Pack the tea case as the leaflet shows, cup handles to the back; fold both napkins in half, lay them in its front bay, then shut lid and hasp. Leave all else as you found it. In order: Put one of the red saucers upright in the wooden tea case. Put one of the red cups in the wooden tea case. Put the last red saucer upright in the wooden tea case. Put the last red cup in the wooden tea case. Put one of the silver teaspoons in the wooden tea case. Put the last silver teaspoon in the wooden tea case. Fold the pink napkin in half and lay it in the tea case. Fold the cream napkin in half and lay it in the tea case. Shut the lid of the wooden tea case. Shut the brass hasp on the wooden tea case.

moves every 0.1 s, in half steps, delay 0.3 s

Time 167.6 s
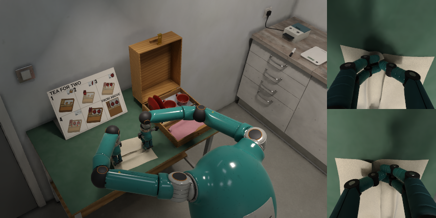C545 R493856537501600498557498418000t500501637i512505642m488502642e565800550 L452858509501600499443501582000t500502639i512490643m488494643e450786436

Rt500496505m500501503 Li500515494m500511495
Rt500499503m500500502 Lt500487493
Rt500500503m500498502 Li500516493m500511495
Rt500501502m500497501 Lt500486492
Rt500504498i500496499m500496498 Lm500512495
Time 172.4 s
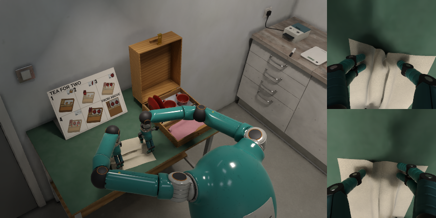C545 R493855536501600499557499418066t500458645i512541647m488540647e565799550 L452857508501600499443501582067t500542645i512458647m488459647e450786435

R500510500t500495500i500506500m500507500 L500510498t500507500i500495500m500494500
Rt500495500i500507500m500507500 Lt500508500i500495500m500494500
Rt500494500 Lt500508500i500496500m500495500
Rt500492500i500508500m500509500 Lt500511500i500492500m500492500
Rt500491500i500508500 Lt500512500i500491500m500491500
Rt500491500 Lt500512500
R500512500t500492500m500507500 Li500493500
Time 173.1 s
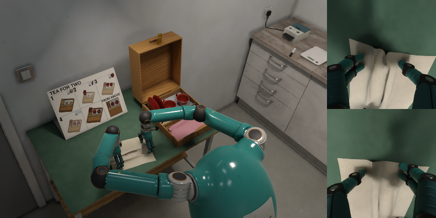C545 R493855536501600499557499418071t500456646i512544647m488544647e565799550 L452857508501600499443501582073t500545645i512455647m488454647e450786435

R500510502t500489499i500507499m500508499 Lt500508499i500489499m500490499
Ri500507499 Li500489499m500490499
Li500490499m500490499
R502510498t500497500 L500510498t500504499m500495499
Rt500495500i500506499m500508499 Lt500507499i500493499m500497500
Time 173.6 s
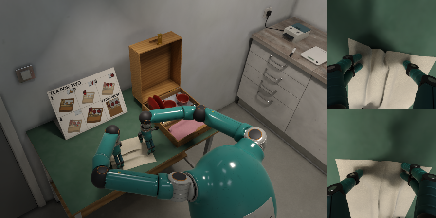C545 R493855537501600499557499418086t500447645i512550646m488550647e565799550 L452857508501600498443502582091t500556645i512449647m488448647e450786436

R500510500t500496500i500500501 Lm500499500
Rt500494500i500500501m500511500 L500510498t500511499i500491499m500496500
Li500499500
R498512502t500496500i500499501m500499501 L498510500i500503501
Ri500499501m500494501 Lt500504500i500505502m500496501
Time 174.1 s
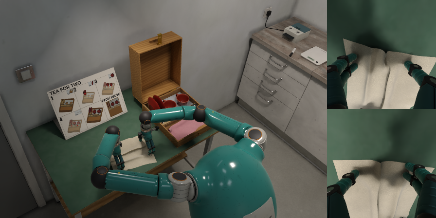C545 R493856536500600500557499418097t500442645i512557646m488557646e565800550 L452857508501600499443501582104t500560645i512438645m488441646e450786435

R498512502t500493500i500502501m500496501 Lt500506499i500500501m500492500
R498510502m500498500 L500512498t500505500m500491501
L500512498t500503500m500491500
Ri500502500 Lm500491499
Rt500493499i500506500m500503500 Lt500503500i500496500m500488498
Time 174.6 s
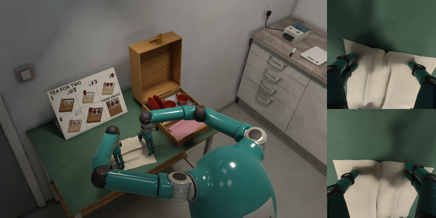C545 R493855536501600500557499418099t500441645i512556647m488559647e565799550 L452857508501600498443502582112t500568644i512438646m488440647e450786436

Lt500502500m500488497
Rt500494499i500507499 L499510496i500497500
Ri500507499 L500510498t500500501
Rt500495499i500511499m500503500 Lt500502501i500495500m500499500
Ri500509499 Lt500501501i500494500m500503501
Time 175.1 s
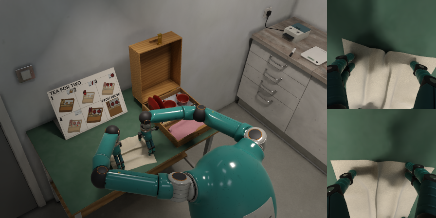C545 R493855537501600499557499418107t500435645i512558647m488560647e565799550 L452857508501600499443502582123t500571644i512434647m488428646e450786435

Ri500509499m500503500 Lt500500501i500493500m500504502
Li500493499
R500510500t500496500i500507499m500505500 Lt500503501i500489498m500499501
Rt500496500i500501500 Li500489497
R500512502i500497501m500506500 Lt500501501
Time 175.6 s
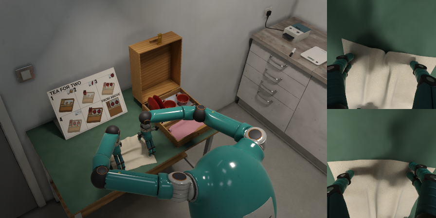C545 R493856536501600499557499418116t500432644i512568646m488563647e565800550 L452857508500600499443501582123t500570646i512432648m488428646e450786436

Rt500498500i500495501m500507499 L498512498i500501500
R500512500m500507499 Li500504501
Rt500499500i500498500m500507498
Rm500507498 Lt500501500i500502501
Rt500501500
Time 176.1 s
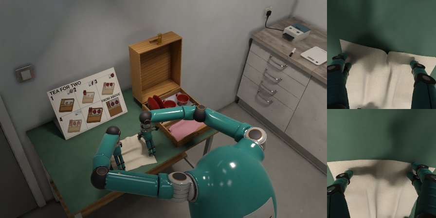C545 R493856536500600499557499418119t500430645i512568647m488565647e565800550 L452857508500600500443500582126t500571647i512422645m488426647e450786435

Lt500502499
R498508502m500499500 L498508500i500501500
R498496502t500502501m500496501 L498496500t500503499m500499500
R500480502t500506501i500494501m500494501 L496482503t500499499i500505500m500504500
R500474500500504500500t500511501m500488501 L495476505498502498500t500497499i500510500m500510500
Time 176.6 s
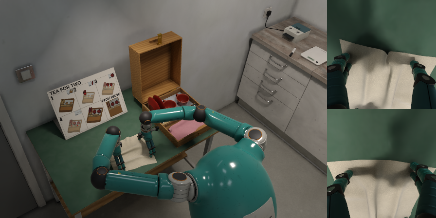C545 R493856536500600500557499418122t500430645i512567646m488571646e565800550 L452857508500600500443500582126t500572647i512425647m488426647e450786435

R502478500500508500500t500511500i500491500m500487500 L497480507498506498500t500489500i500512500m500512500
R502484500500508500500t500509500i500489500m500488500 L495488507498508498500t500489500i500511500m500511500
R500484500500508500500t500506500i500489500m500488500 L492490510500508498500t500490500i500511500m500511500
R500486498500510500500t500505500i500488500m500488500 L492490510500506500500t500493500i500511500m500511500
R500488498500510498500t500505500i500488500m500488500 L493490507500506500500t500495500i500511500m500511500
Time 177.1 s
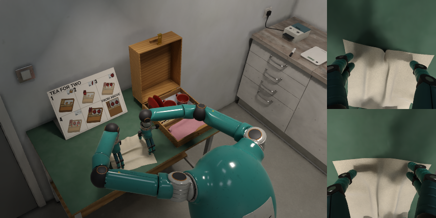C545 R493851537501600499554499416101t500441646i512560647m488558647e565797550 L451853509501600498445503584113t500566646i512437647m488437647e450784436

R500492500t500506500i500488500m500488500 L494492509498508498500t500494500i500511500m500511500
Rt500508500i500488500m500495500 L494492509498508498500t500493500i500511500m500511500
Rt500509500i500495500m500495500 L495496505500504500500t500492500i500511500m500511500
Rt500509500i500495500m500496500 L498498500t500492500i500512500m500511500
Rt500509500 Lt500491500i500512500m500512500
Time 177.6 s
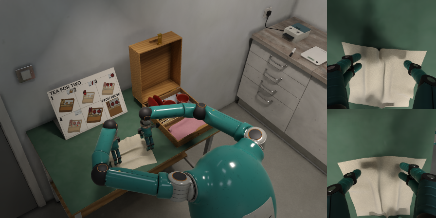C545 R493847536501600499548499412076t500449646i512543647m488541647e565795550 L449850512502600497451504587086t500555646i512453647m488452647e450784439

Rt500499500m500498500 Lt500491500i500511500m500512500
Rt500505499i500493499m500492499 Lt500491500i500505500m500505500
Rt500503500i500499500m500499500 Lt500491499i500505499m500505499
Rt500507499i500496499m500496499 Lt500489499
Rt500502500i500503500m500503500 Lt500497499i500504499m500504499
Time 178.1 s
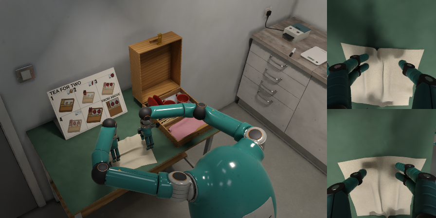C545 R493848536501600499548499412061t500458646i512536647m488537647e565796550 L449849512502600497452504588057t500543646i512469647m488469647e450784439

Rt500501500 Lt500491498i500509498m500509498
Lt500496500i500500501m500500501
R500514500500500502500 L500514502t500493499i500503500m500503500
R498532500 L501532504502500502500t500487497i500507498m500507498
R498536502498500502500 L500536502503500504500t500500501i500497500m500498500
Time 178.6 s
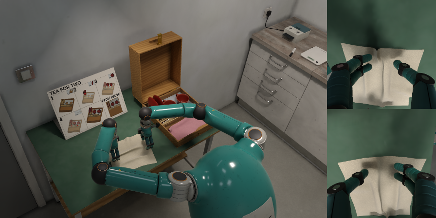C545 R493848536501600499548499412055t500463645i512535646m488535646e565796550 L449849512502600497452504588040t500532645i512476645m488475646e450784439

R500524500 L500524500m500496501
R500516500 L502516500i500493502
R500514500 L502514502
R500514500 L500514500
R500514500 L500516500
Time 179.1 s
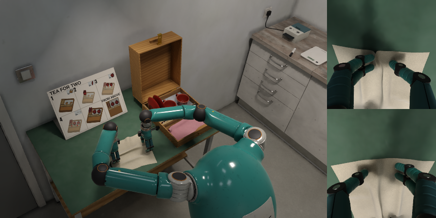C545 R493854536500600499548499412056t500463645i512536646m488536646e566800550 L449856512500600498452502588037t500527645i512474646m488474646e450787439

R500516500 Lm500499500
Ri500500501
R500518500m500500501 L500518500
L500516500
L500516500500500498500
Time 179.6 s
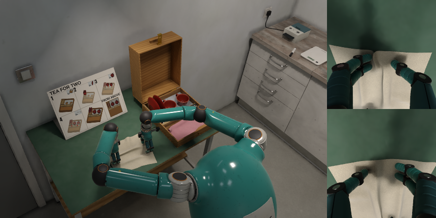C545 R493855536499600499548500412056t500462645i512536646m488535646e566800550 L449857512500600499452501588039t500528645i512472646m488472646e450787440

Ri500501502m500501501 Lt500502501m500499501
hold
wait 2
R498518502t500504500i500498501m500498500 Lt500501500
Rt500507500i500495500m500495500 Lt500496499i500503500m500503500
Rt500514497i500489498m500489498 Lt500491498i500506499m500506499
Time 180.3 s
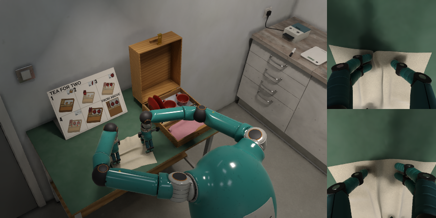C545 R493855536500600498548499412056t500462645i512535646m488535647e566800550 L449857512500600499452501588039t500528645i512472646m488472646e450787439

Rt500521495i500484497m500484497 Lt500488497i500509498m500509498
Rt500523494i500481496m500483496 Lt500486496i500510498m500511498
Rt500520494i500478496m500482496 Lt500485495i500514497m500514497
R498514509502502500500t500511497m500485497 Lt500488496i500514497m500514497
Rt500504501i500484499m500493500
Rt500498503 Lt500497500i500509499m500509499
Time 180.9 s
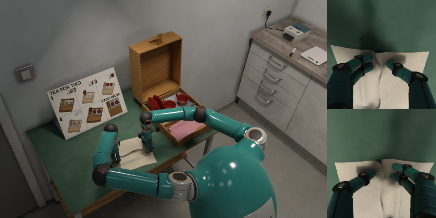C545 R493856535500600498549498413022t500485640i512529644m488519643e566801550 L449857511501600498452502588020t500514641i512477645m488478645e450788439

Rt500495504i500491501m500502503 Lt500500502i500504501
Rt500497502i500490500m500501501 Lt500502502i500501501m500505500
Rm500501501 Lt500502502m500506500
Rt500502500i500488499m500498500 Lt500500501i500501500
Rt500509497i500483497m500493498 Li500502500m500506500
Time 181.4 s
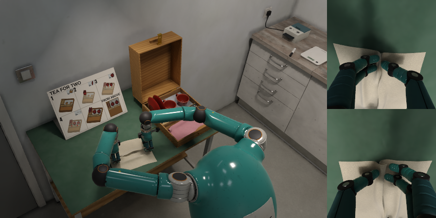C545 R493856535501600498548498412015t500486642i512523645m488514644e565801550 L449858512501600498452502588005t500508641i512488644m488484644e450788439

Rt500515493i500478494m500488495 Lt500496499i500504500m500508499
Rt500516492i500476493m500486495 Lt500491496i500508498m500513497
Rt500513493i500478492m500488495 Lt500488494i500511496m500515495
Rt500511495i500483495m500488496 Lt500486492i500514494m500518494
Rt500511495m500488495 Lt500485492i500516494
Lm500515494
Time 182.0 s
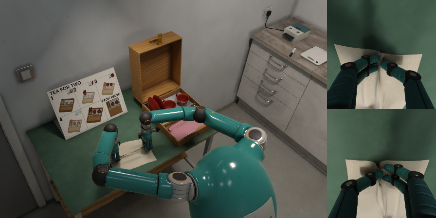C545 R493856535501600498548498412000t500495639i512511643m488508643e565801550 L449858512501600498452502588000t500506641i512488644m488489644e450788439

R498512509t500512494i500484494m500487494
Rt500513494i500483494m500486494 Lt500484491i500516494m500516494
hold
Rm500486494
R498514509t500506497i500489496m500492496 Lm500516493
R496514511t500494502i500499500m500502500
Rt500481505i500511502m500514502
R496514511t500484505i500507502m500511502
R496514511t500479504i500516502m500520502
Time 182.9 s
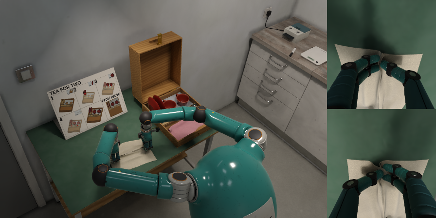C545 R493856536500600498548498412000t500496640i512511645m488508644e565801550 L449858512501600498452502588000t500505641i512489644m488490644e450788439

Rt500487504i500511503m500514503
R499514506t500477503i500520502m500523502
R499516506t500482503i500515502m500517502
R499516506t500472502i500524502m500525501
R499516506t500479502i500516502m500517501
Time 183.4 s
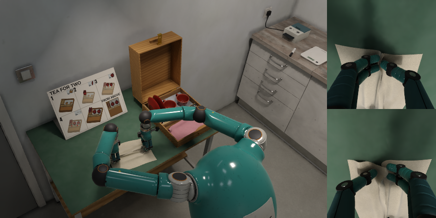C545 R492856537500600499548499412021t500482643i512520645m488520645e565800550 L449858512501600498452502588000t500505641i512489644m488490644e450788439

R499516506t500472500i500523500m500524499
R499518506i500518500m500518499
Rt500474498i500524499m500521498
R499516504t500478497i500523498m500518498
Rt500481497i500525498m500510499
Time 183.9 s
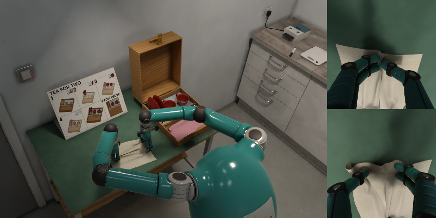C545 R492855538500600499548499412063t500459645i512537646m488541646e565800549 L449858512501600498452502588000t500505641i512489644m488490644e450788439

R499516504t500485498i500523498m500494502 Li500517493
Rt500501501i500501501m500492502
Rt500513502i500484502m500487503
Rt500525501i500470501m500482502
R499514506t500535497i500466498m500474500
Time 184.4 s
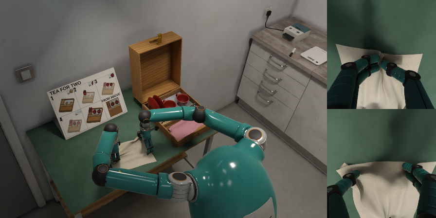C545 R492856538500600499548499412098t500443644i512559645m488557645e565800549 L449858512501600498452502588000t500505641i512489644m488490644e450788439

Rt500534496i500468497m500474499
Rt500524496i500480497m500481499
Rt500517496i500484497m500475497
Rt500508499i500489499
R498512509t500500501i500496501m500481499
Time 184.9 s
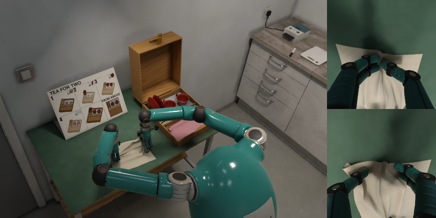C545 R492856538500600498548498413042t500475642i512525644m488544646e565800549 L449858512501600498452502588000t500505641i512489644m488490644e450788439

R498500509t500494503i500501502m500485500
R498488509i500503502m500490500
R495476505t500490503i500509503m500500501
R495468505t500491502i500511502m500503501
R495470505t500485502i500518502m500510501 L496512503
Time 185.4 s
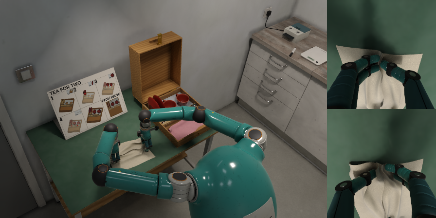C545 R492855539500600498548498412023t500481642i512516644m488527645e565800549 L449858512501600498452502588000t500505641i512489644m488490644e450788439

R497474505t500488501
Ri500510500
R498498502
hold
hold
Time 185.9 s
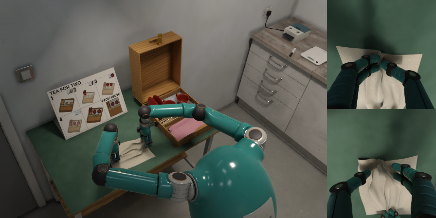C545 R491847540500600499548499412051t500465645i512533647m488534646e564796549 L449858512501600498452502588000t500505641i512489644m488490644e450788439

hold
hold
R496504503
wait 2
R502504498500494500500t500502500i500499500m500499500
R503506493500488500500t500503500i500498500m500498500
R505506493500486498500t500512498i500491499m500491499
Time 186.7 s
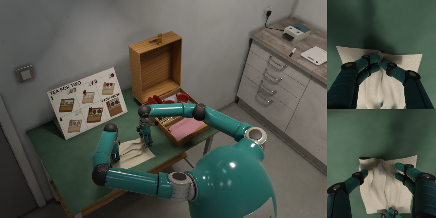C545 R491847540500600499548499412055t500463645i512536646m488536646e564796549 L449858512501600498452502588000t500505641i512489644m488490644e450788439

R505506495500486498500t500505500i500495500m500495500
Rt500505500i500495500m500496500
R498504500t500501500
R498510500t500512497i500491498m500491498
R498516500t500501500i500498500m500497500
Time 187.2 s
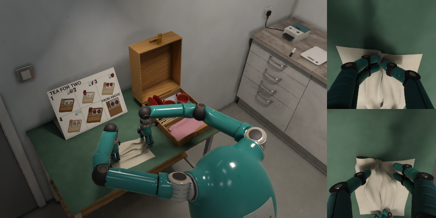C545 R492848538501600499557499418042t500471645i512530646m488530646e565797550 L449858512501600498452502588000t500505641i512489644m488490644e450788439

R498518500t500505500i500496500m500496500
R498518500t500495502i500502501m500502501
hold
R498506502
hold
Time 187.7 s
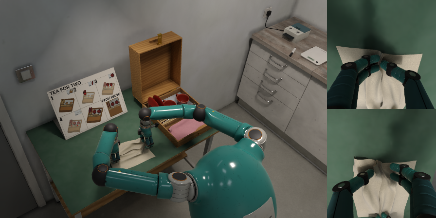C545 R492851538501600499557499418032t500476644i512525646m488526646e565799549 L449858512501600498452502588000t500505641i512489644m488490644e450788439

hold
hold
R498506500
R498510500
R498512500
R498510502
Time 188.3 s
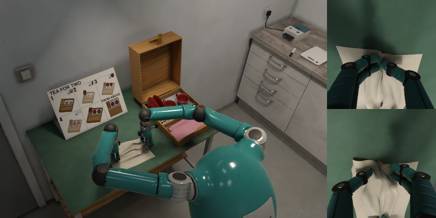C545 R492853538501600499557499418037t500472645i512526646m488527646e565799549 L449858512501600498452502588000t500505641i512489644m488490644e450788439

R498510502
R498512500
R498512500
R500514500
hold
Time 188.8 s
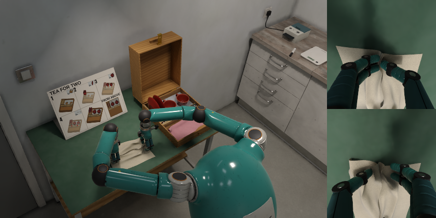C545 R492855538501600499557499418037t500473645i512526646m488527646e565800549 L449858512501600498452502588000t500505641i512489644m488490644e450788439

Rt500499501
hold
Rm500500501
Rt500498501i500501501
hold
Rt500501501i500498501m500498501
R498514502t500506499i500496499m500496499
R496514503t500513496i500491497m500490497
R496514503t500522492i500483495m500483495
R498514502t500525490i500482494m500481494
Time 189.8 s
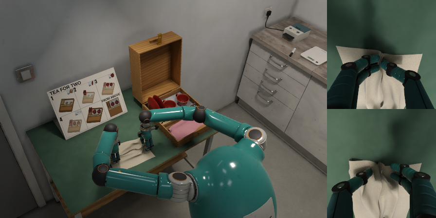C545 R492855538500600499557499418036t500473646i512526647m488526647e565800549 L449858512501600498452502588000t500505641i512489644m488490644e450788439

R498510502t500522491i500484495m500483495
R495508507t500513495i500488497m500485496
R495506507500500500500t500508498
Rt500509497i500490497m500488496
R497508507t500510496i500489496m500487496
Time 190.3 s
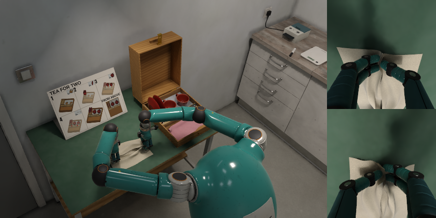C545 R492856539501600499557499418000t500495638i512510642m488512643e564801549 L449858512501600498452502588000t500505641i512489644m488490644e450788439

R496510509t500511495i500488495m500486495
Rt500512494i500487495m500485494
Rt500512494i500486495m500484494
hold
Rt500513494
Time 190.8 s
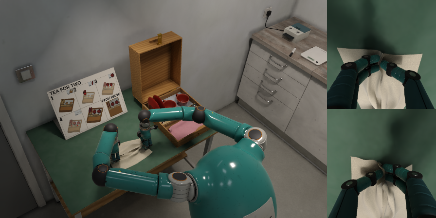C545 R491856539500600498558499418000t500495639i512511643m488512644e564801548 L449858512501600498452502588000t500505641i512489644m488490644e450788439

Ri500485494m500483494
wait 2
R499494506t500514493m500482493 L496494503
R499476506504502499500t500514492i500484493 L496478503502498502500
R499462504t500515492i500483493 L498462500t500483490m500516493
R500454498502500502500t500516491m500483492 L502454498502498500500
R500442498 L500442498502498500500
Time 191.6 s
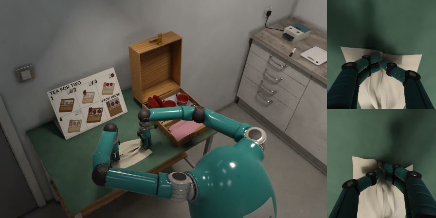C545 R491853540501600500557499418000t500495641i512511645m488510645e564799549 L449856513501600499452501587000t500506642i512490644m488490644e450787439

R498432500i500482492 L500432498500498500500m500516493
R498422502 L500422500500498500500
R500418502 L500418498
R502416500 L502416498500498500500
R506418499m500483492 L506416499498496500500
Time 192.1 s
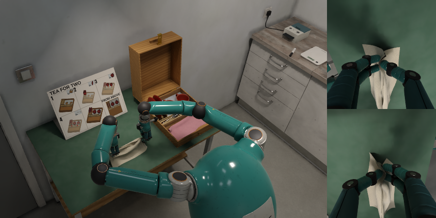C545 R490836540500600501557501418000t500495641i512510645m488509645e563790548 L449838512500600500450500587000t500506642i512490644m488491645e451780437

R522422498e510448508 L524422497t500482490m500516492
R542434498t500517491e532446530 L546436495500498500500e505470505
R565458497e554450548 L568460493500498500500e506474499
R580480494e568456558 L582482492500498500500i500517493e503488505
R588494493e572476557 L588496493498498500500e502496510
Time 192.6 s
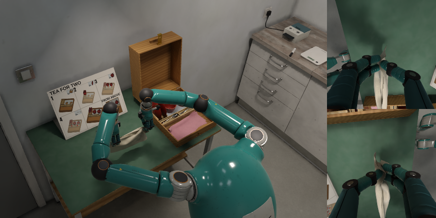C545 R496814539500600501557501418000t500495641i512510645m488509645e566776550 L454816511500600500448500585000t500506642i512490645m488491645e452773438

R590500492t500517490i500481491e572494553 L590500492m500517492e503494514
R589502495m500482491e568502546 L588500491500496498500i500517492e503494514
R588500493e567502540 L590500490500496498500t500481489e504494522
R588500493e568502535 L590502490e508490531
R590502492e570500533 L590502492500498500500
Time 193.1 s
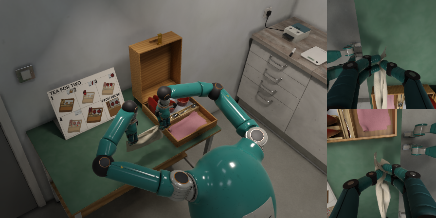C545 R520812538500600501557501418000t500495641i512510646m488509645e586770566 L478814509500600500446500584000t500506642i512490645m488491645e453770441

R590500492 L588500493
R588500493 L588500491500498498500
R586500493 L588500491500496498500
R582500494 L584502492
R566500495 L566500495500498500500
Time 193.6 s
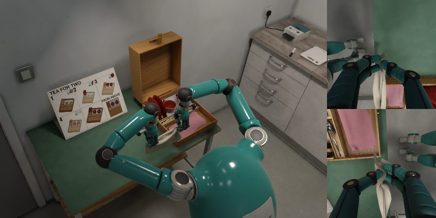C545 R544812536500600501557501418000t500495641i512510646m488509645e605770574 L503814507499600500444499583000t500506642i512490645m488491645e456767451

R546502497 L546500495
R524500497 L524500497
hold
L500500500
hold
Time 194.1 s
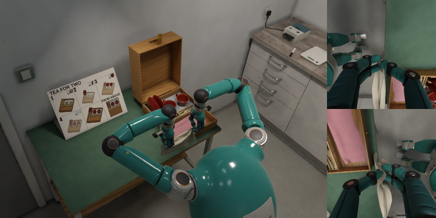C545 R561812535500600501557501418000t500495641i512510646m488509645e619770576 L519814506499600500443499582000t500506642i512490645m488491645e460765462

R500500500500498500500
hold
hold
hold
hold
